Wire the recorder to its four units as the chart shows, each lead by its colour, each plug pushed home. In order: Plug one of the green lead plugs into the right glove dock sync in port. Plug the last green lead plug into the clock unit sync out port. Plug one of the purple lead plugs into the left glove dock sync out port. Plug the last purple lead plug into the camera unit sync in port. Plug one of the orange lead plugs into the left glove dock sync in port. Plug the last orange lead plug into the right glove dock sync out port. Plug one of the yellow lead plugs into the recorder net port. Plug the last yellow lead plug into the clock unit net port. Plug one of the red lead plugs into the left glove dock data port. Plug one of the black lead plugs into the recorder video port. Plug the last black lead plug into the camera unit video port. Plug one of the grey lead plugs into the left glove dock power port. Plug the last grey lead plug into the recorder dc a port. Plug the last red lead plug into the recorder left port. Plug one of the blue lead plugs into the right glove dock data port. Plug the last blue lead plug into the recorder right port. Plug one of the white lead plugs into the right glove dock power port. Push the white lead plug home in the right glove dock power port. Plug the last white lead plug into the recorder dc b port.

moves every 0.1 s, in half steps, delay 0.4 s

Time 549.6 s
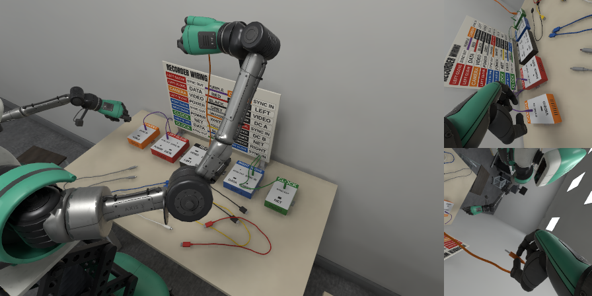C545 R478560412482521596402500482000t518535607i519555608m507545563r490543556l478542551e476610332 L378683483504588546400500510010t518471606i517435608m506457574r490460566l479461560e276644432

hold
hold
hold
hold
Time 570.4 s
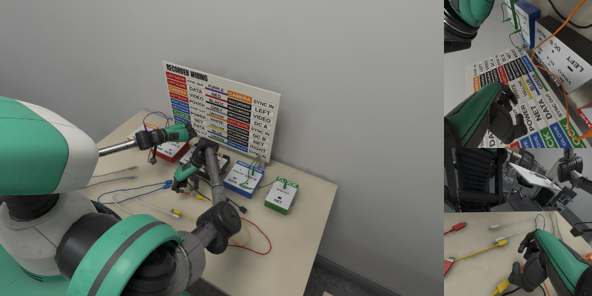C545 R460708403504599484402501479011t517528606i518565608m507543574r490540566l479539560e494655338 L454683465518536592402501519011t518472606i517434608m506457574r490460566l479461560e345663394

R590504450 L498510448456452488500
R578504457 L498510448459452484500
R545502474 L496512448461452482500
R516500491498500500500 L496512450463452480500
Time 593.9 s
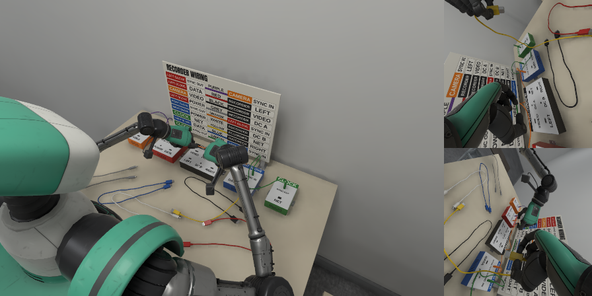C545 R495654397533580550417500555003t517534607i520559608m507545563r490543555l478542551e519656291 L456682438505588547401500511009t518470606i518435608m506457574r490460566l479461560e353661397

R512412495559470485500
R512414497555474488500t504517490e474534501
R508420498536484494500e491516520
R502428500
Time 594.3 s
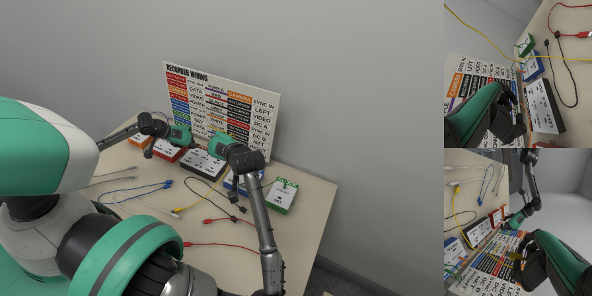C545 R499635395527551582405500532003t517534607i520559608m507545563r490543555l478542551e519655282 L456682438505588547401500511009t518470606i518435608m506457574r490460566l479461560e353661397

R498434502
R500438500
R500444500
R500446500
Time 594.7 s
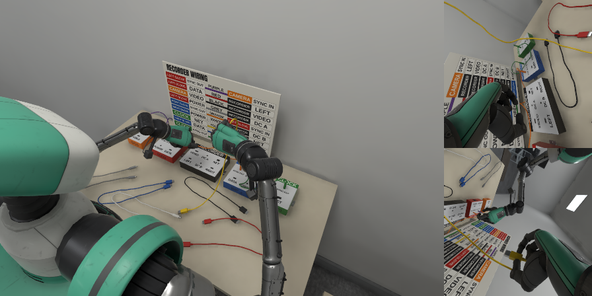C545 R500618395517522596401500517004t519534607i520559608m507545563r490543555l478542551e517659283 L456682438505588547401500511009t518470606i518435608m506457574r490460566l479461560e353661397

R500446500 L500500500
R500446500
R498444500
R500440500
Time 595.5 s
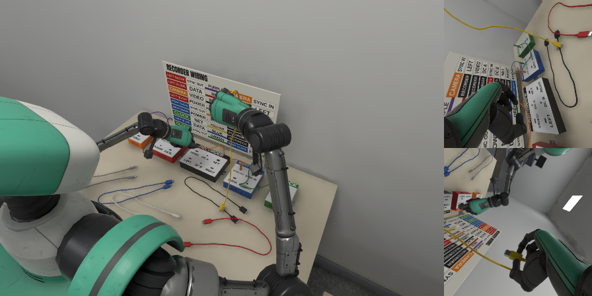C545 R500593395517521596401500517004t519534607i520559608m507545563r490543555l478542551e527644296 L456682439505588547401500511009t518470606i518435608m506457574r490460566l479461560e353661397

R498408500
R500418500
R500438500
R500456498
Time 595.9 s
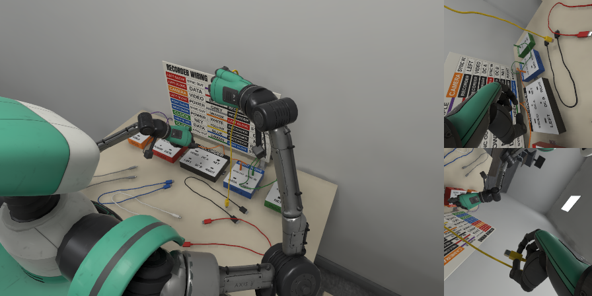C545 R500577395516520597401500516004t519534607i520559608m507545563r490543555l478542551e529632305 L456682439505588547401499511009t518470606i518435608m506457574r490460566l479461560e353661397

R500478498
hold
hold
hold
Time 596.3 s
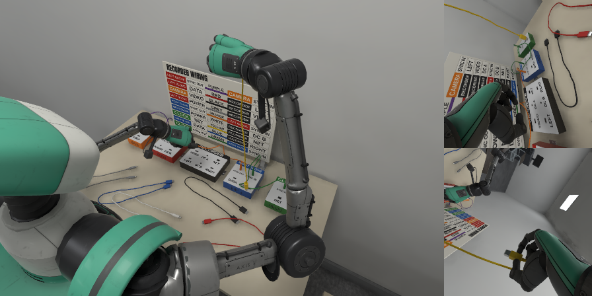C545 R500562395516521597401500516004t519534607i520559608m507545563r490543555l478542551e530622312 L456682439505588547401500511009t518470606i518435608m506457574r490460566l479461560e353661397

hold
hold
hold
hold
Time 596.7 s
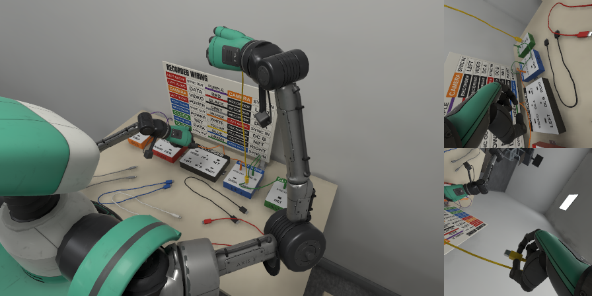C545 R500560395516520597401500516004t519534607i520559608m507545563r490543555l478542551e530621312 L456682439505588547401500511009t518470606i518435608m506457574r490460566l479461560e353661397

hold
hold
R500500500498500500500
hold
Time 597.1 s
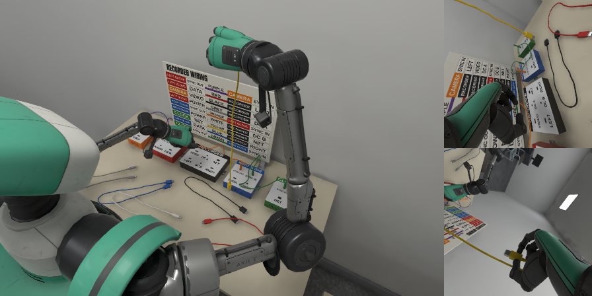C545 R500560395516520597401500516004t519534607i520559608m507545563r490543555l478542551e530621312 L456682439505588547401500511009t518470606i518435608m506457574r490460566l479461560e353661397

hold
hold
R500498498
hold
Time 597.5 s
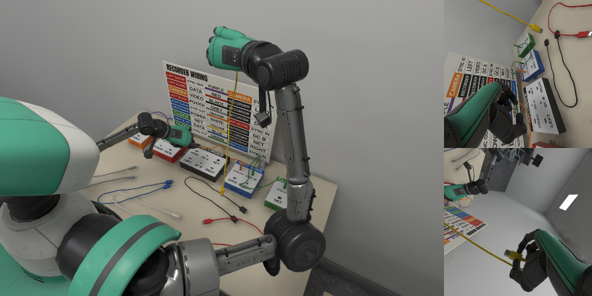C545 R500560395516521597401500516004t519534607i520559608m507545563r490543555l478542551e530621312 L456682439505588547401500511009t518470606i518435608m506457574r490460566l479461560e353661397

hold
hold
hold
hold
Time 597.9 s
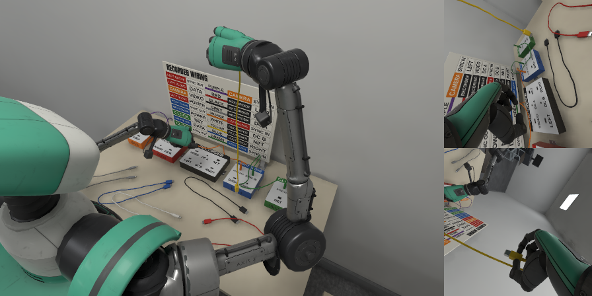C545 R500560395516521596401500516004t519534607i520559608m507545563r490543555l478542551e530621312 L456682439505588547401500511009t518470606i518435608m506457574r490460566l479461560e353661397

R500500500
hold
hold
hold
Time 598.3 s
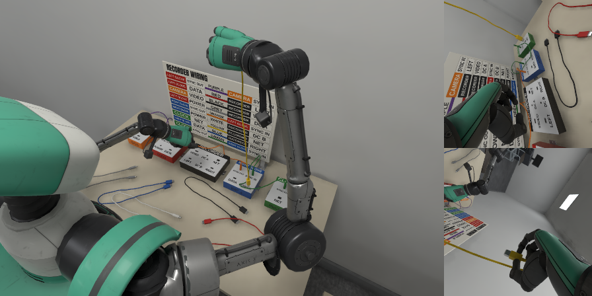C545 R500560395516521596401500516004t519534607i520559608m507545563r490543555l478542551e530621312 L456682439505588547401500511009t518470606i518435608m506457574r490460566l479461560e353661397

hold
hold
hold
hold
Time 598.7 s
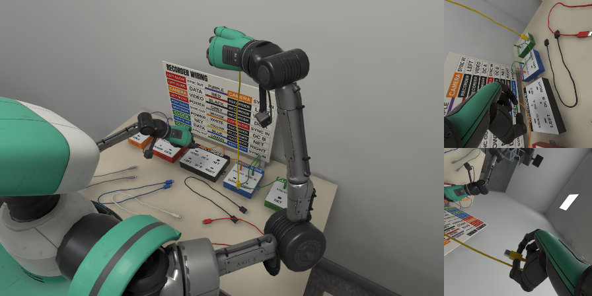C545 R500560395516521596401500516004t519534607i520559608m507545563r490543555l478542551e530621312 L456682439505588547401500511009t518470606i518435608m506457574r490460566l479461560e353661397

hold
hold
Rt503517491i503484489
hold
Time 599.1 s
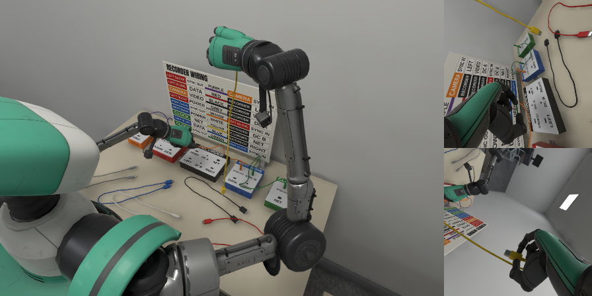C545 R500560395516521596401500516004t519534607i520559608m507545563r490543555l478542551e530621312 L456682439505588547401500511009t518470606i518435608m506457574r490460566l479461560e353661397

hold
hold
hold
hold
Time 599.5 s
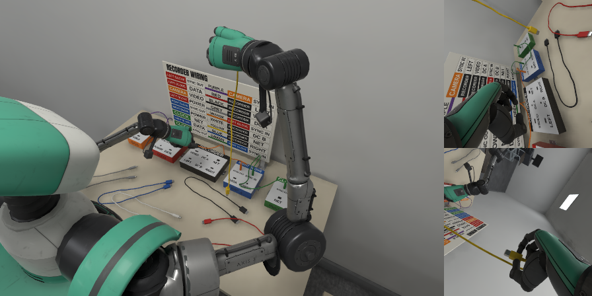C545 R500560395516521596401500516004t519533607i518559608m507545563r490543555l478542551e530621312 L456682439505588547401500511009t518470606i518435608m506457574r490460566l479461560e353661397

hold
hold
hold
hold
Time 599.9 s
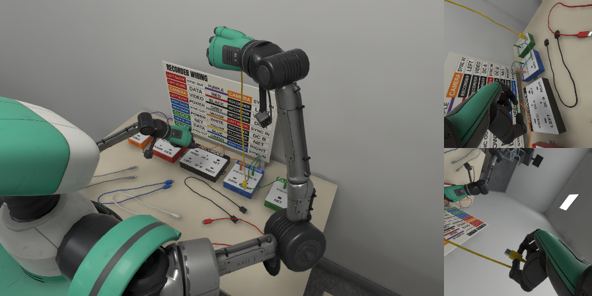C545 R500560395516521596401500516004t520533607i518559608m507545563r490543555l478542551e530621312 L456682439505588547401500511009t518470606i518435608m506457574r490460566l479461560e353661397

hold
hold
hold
hold
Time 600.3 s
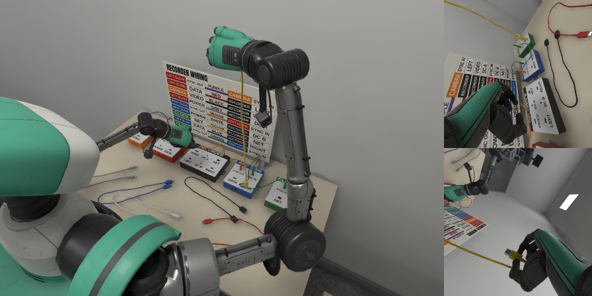C545 R500560395516521596401500516004t520533607i518559608m507545563r490543555l478542551e530621312 L456682439505588547401500511009t518470606i518435608m506457574r490460566l479461560e353661397

hold
hold
hold
hold
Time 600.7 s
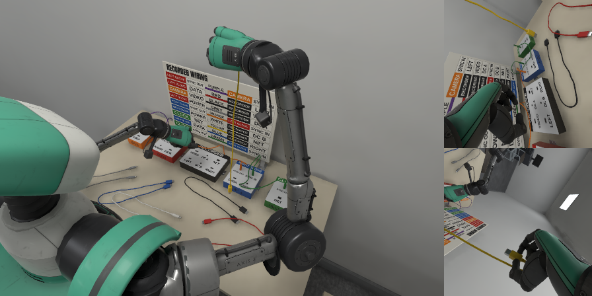C545 R500560395516521596401500516004t520533607i518559608m507545563r490543555l478542551e530621312 L456682439505588547401500511009t518470606i518435608m506457574r490460566l479461560e353661397

hold
hold
Rt501517490i504484489
hold
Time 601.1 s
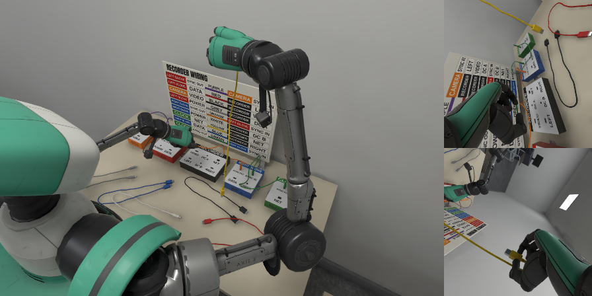C545 R500560395516521596401500516004t520533607i518559608m507545563r490543555l478542551e530621312 L456682439505588547401500511009t518470606i518435608m506457574r490460566l479461560e353661397

hold
hold
hold
hold
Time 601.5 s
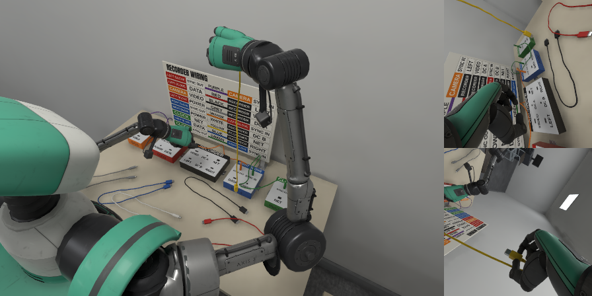C545 R500560395516521596401500516004t520533607i518559608m507545563r490543555l478542551e530621312 L456682439505588547401500511009t518470606i518435608m506457574r490460566l479461560e353661397

hold
hold
hold
hold
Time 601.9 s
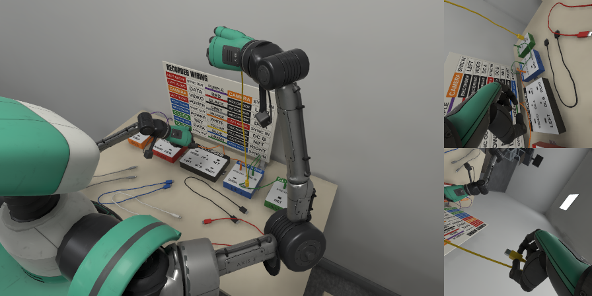C545 R500560395516521596401500516004t519533607i518559608m507545563r490543555l478542551e530621312 L456682439505588547401500511009t518470606i518435608m506457574r490460566l479461560e353661397

hold
hold
hold
hold
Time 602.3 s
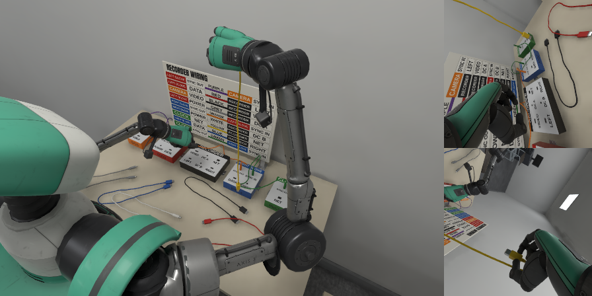C545 R500560395516521596401500516004t519533607i518559608m507545563r490543555l478542551e530621312 L456682439505588547401500511009t518470606i518435608m506457574r490460566l479461560e353661397

R474504497494500502500t500516491i503485490
R450510494486500501500t500514492i503486491
R434514491482500501500t500513493i503487492
R436514491482500503500
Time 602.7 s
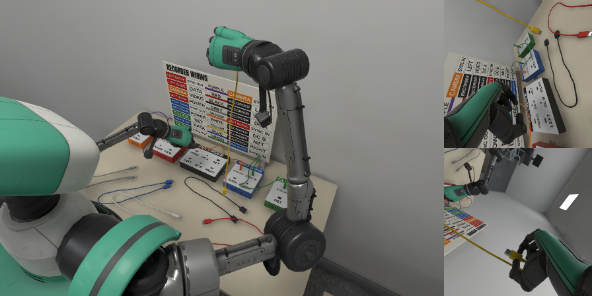C545 R500560395516521596401500516004t519533607i518559608m507545563r490543555l478542551e530621312 L456682439505588547401500511009t518470606i518435608m506457574r490460566l479461560e353661397

R442514491482500503500t500512494i502488492
R448514494480500503500
R452514494482500503500i502488493
R454516494482500503500t500511495
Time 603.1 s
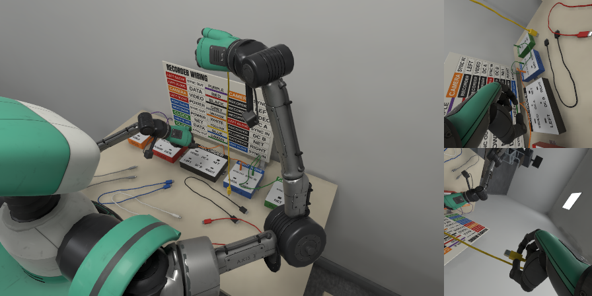C545 R492562394516529595401500517004t519533607i519559608m507545563r490543555l478542551e529619314 L456682439505588547401499511009t518470606i518435608m506457574r490460566l479461560e353661397

R448520494482500503500
R440526491480498503500i502489493
R436542491482498503500
R440558491484500501500
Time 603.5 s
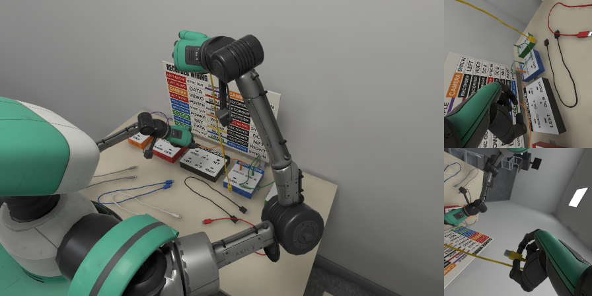C545 R480566393515542589401500517004t519533607i518559608m507545563r490543555l478542551e528613319 L456682439505588547401500511009t518470606i518435608m506457574r490460566l479461560e353661397

R460568494488500501500
R482568495
R498570498
R500570498
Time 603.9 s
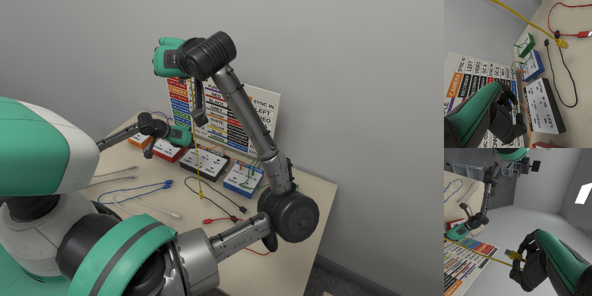C545 R469572392514553584401500517004t519533607i518559608m507545563r490543555l478542551e526612322 L456682439505588547401500511009t518470606i518435608m506457574r490460566l479461560e353661397

R500568500
R498568500
R500568500
R502572502
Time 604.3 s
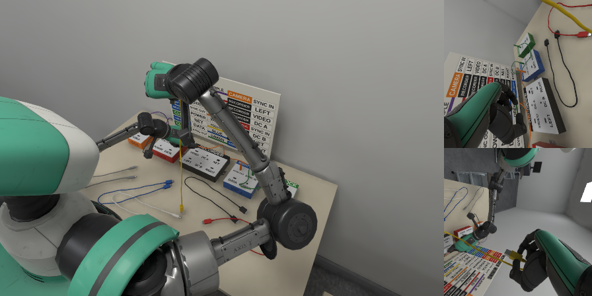C545 R464588391514557581401500517004t519533607i518559608m507545563r490543555l478542551e527622318 L456682439505588547401500511009t518470606i518435608m506457574r490460566l479461560e353661397

R509582522
R516594545
R523596563500502500500
R525594571502504500500
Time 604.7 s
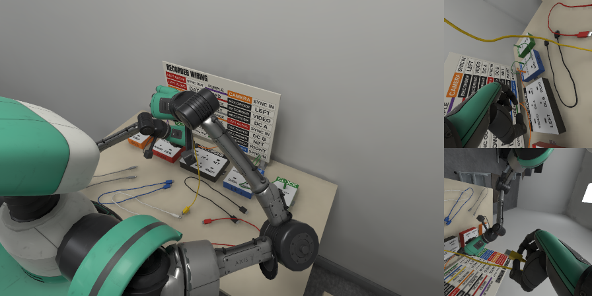C545 R464602391514557581401500517004t519533607i518559608m507545563r490543555l478542551e528631311 L456682439505588547401500511009t518470606i518435608m506457574r490460566l479461560e353661397

R527590577504506500500
R527588579504508500500 L500500504504500498500
R527588577504508498500 L497504524522506497500
R527590575504510498500 L496508546544512494500
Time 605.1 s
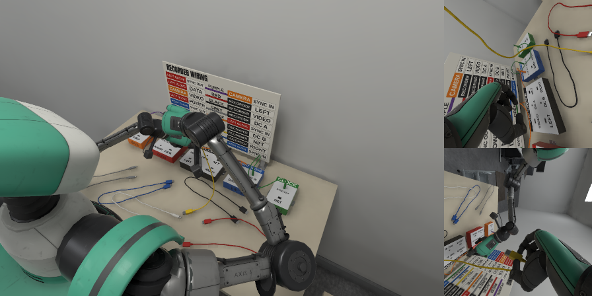C545 R467619399514557581401500517004t519533607i518559608m507545563r490543555l478542551e527639306 L456682438505588547401500511009t518470606i518435608m506457574r490460566l479461560e353661397

R527592573506512498500 L493510558556516492500
R525596571508512498500 L493510560560516491500
R523598567508512498500 L493510560561516489500
R523598565508514498500 L493514560561516487500
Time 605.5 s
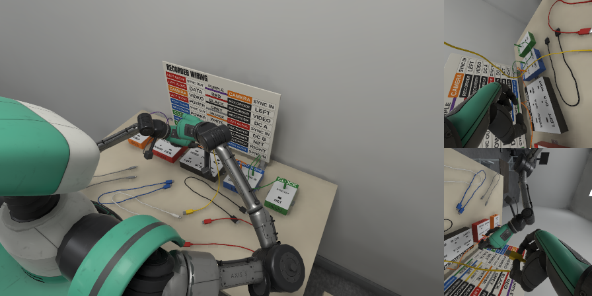C545 R474640417519555581403500522004t519533607i518559608m507545563r490543555l478542551e522649308 L456683442507583555401500513009t518470606i518435608m506457574r490460566l479461560e350662397

R523598567508516498500 L493518560559516485500
R523598569508516496500 L493526560559516483500
R523594573510518496500 L494542556553516482500
R523592573510520496500 L494556546545514486500
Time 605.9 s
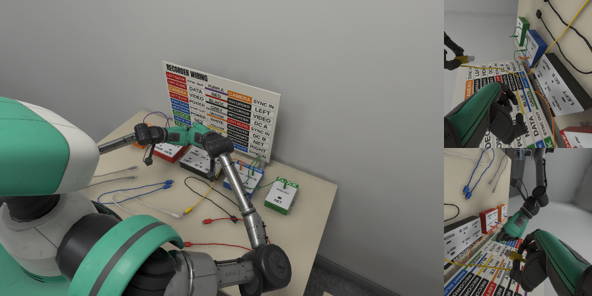C545 R479657429525552582404500529004t519533607i518559608m507545563r490543555l478542551e517654309 L455683454519557580403500523009t518470606i518435608m506457574r490460566l479461560e345662394

R521582569508518496500 L497542526526508491500
R519566559508516496500 L500518508
R510536536 L500500500502500498500
R503512514
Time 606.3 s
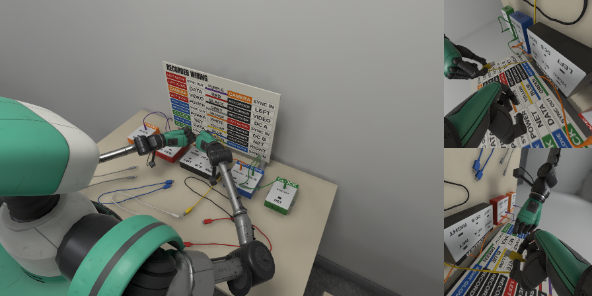C545 R485680445536547581409500541004t519533607i518559608m507545563r490543555l478542551e506663317 L455689467535516592406500535009t518470606i518435608m506457574r490460566l479461560e346668388

hold
hold
hold
R500498500
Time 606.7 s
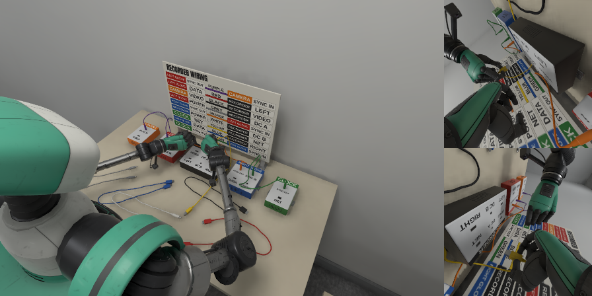C545 R489691455544543579413500549004t519533607i518559608m507545563r490543555l478542551e500664323 L454693470537507593407500537009t518470606i518435608m506457574r490460566l479461560e348670386

L500498500
hold
hold
L500498500
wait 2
R502534500494502496500
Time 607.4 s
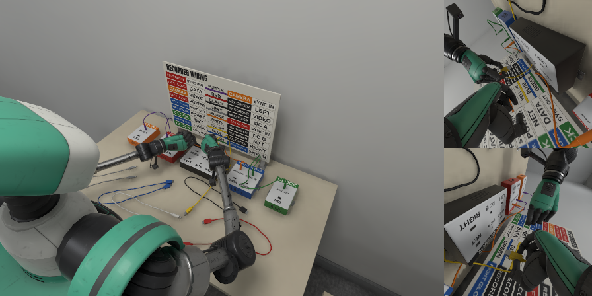C545 R489691455544542579413500549004t519533607i518559608m507545563r490543555l478542551e500664323 L455692469537507593407500537009t518470606i518435608m506457574r490460566l479461560e348670386

R504566498490500494500
R502574498490500494500
R504554500494500494500
R500540498496500496500t499511494
R500524498498500496500
R498512498498500498500
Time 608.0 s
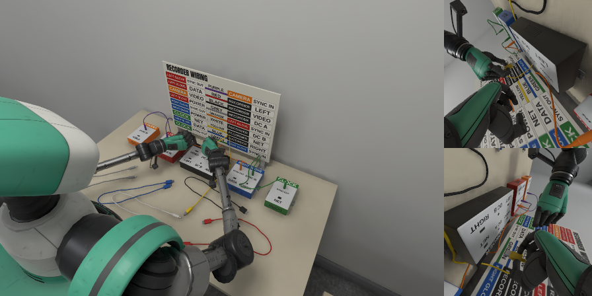C545 R489698455546544577413503549004t519533607i518559608m507545563r490543555l478542551e499664324 L454692469537507593407500537009t518470606i518435608m506457574r490460566l479461560e348670386

hold
R500500500
hold
R500500500500500502500
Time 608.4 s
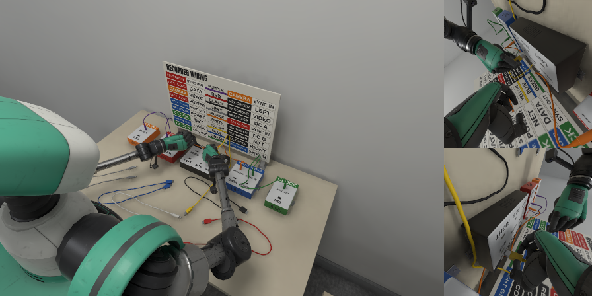C545 R490707455547545576413508549004t518533607i518559608m507545563r490543555l478542551e497665325 L455692469537507593407500537009t518470606i518435608m506457574r490460566l479461560e348670386

R500500500501498512500
R502502500503498520500
R504502500
R502506500500500506500
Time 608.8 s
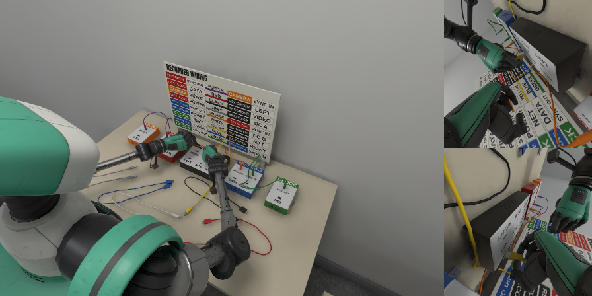C545 R490707455547545576413508549004t517533607i518559608m507545563r490543555l478542551e497665326 L455692469537507593407500537009t518470606i518435608m506457574r490460566l479461560e348670386

R498508500
R500508500
hold
R500504500
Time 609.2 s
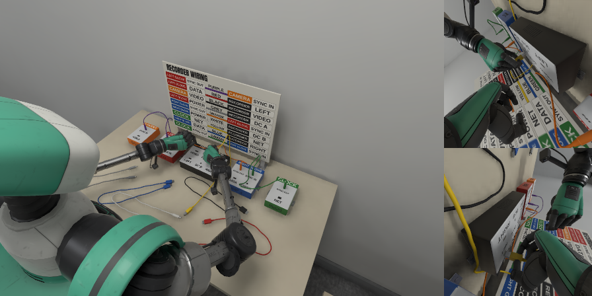C545 R490708455542548577413500548004t517533607i518559608m507545563r490543555l478542551e500662326 L455692469537507593407500537009t518470606i518435608m506457574r490460566l479461560e348670386

R500504500500500500500
hold
R502502498
R502502498500500500500t503513493i503487492
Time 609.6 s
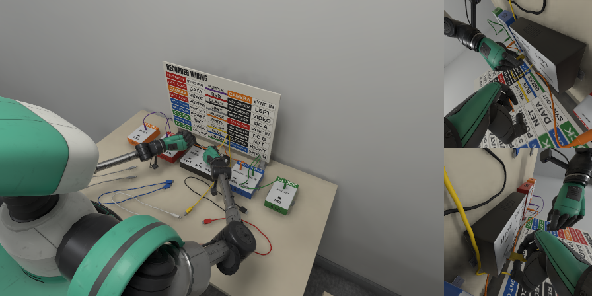C545 R490709455542548577413499548004t517533607i518559608m507545563r490543555l478542551e500661327 L454692469537507593407500537009t518470606i518435608m506457574r490460566l479461560e348670386

R500504498502500504500t503517491i504484490
R502504498506498510500t503518490i504484489e512486503
R504506496506500510500i504483489
R504510498504502508500
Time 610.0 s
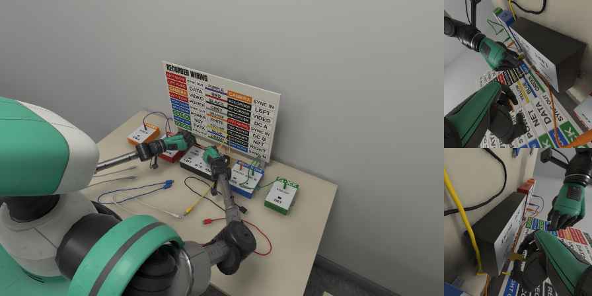C545 R490709455542548577413499548004t517533607i518559608m507545563r490543555l478542551e500661327 L454692469537507593407500537009t518470606i518435608m506457574r490460566l479461560e348670386

R502514498
R502516498t503518490
R500520498
R500522498
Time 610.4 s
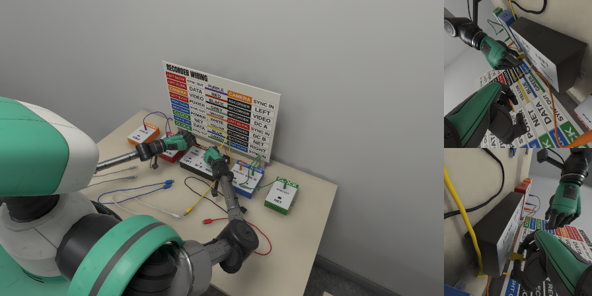C545 R490709455539548579413492548004t517533607i518559608m507545563r490543555l478542551e502659327 L455692469537507593407500537009t518470606i518435608m506457574r490460566l479461560e348670386

R500522498
R500520498
hold
R502510498
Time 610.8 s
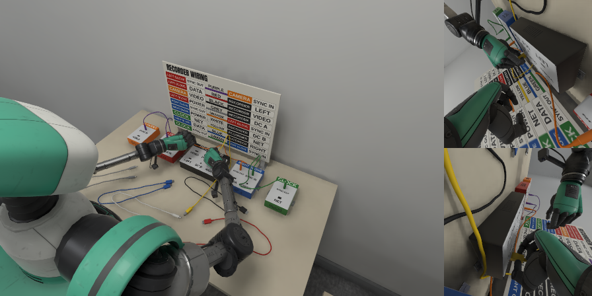C545 R490711455539548579413491548004t515534606i518559608m507545563r490543555l478542551e498663327 L454692469537507593407500537009t518470606i518435608m506457574r490460566l479461560e348670386

hold
hold
R502504500t505514493i503486492 L486476503494500504500
R500500500t502505498i501495498 L470452505488500505500
